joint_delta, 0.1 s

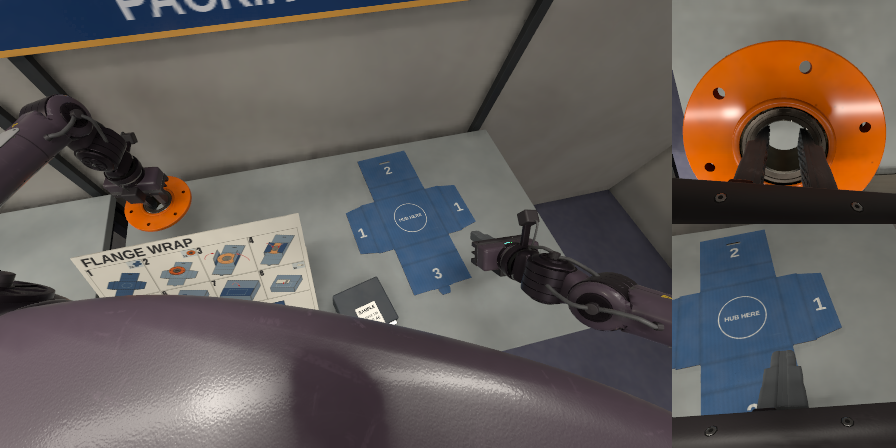R joints 73 74 -124 116 6 -25 -99, 471 -244 153, 66 24 -71, 35 -94 0, 0. L joints 18 68 -25 74 -77 -18 -84, 416 531 131, 3 1 -100, 28 -96 0, 25. Torso joints 898. Base. Head 12 62. Camera 118 17 772, 46 9 -88, 20 -98 0

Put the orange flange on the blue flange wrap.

R499501499500503502498500 L497509506514494503510535 B504494500
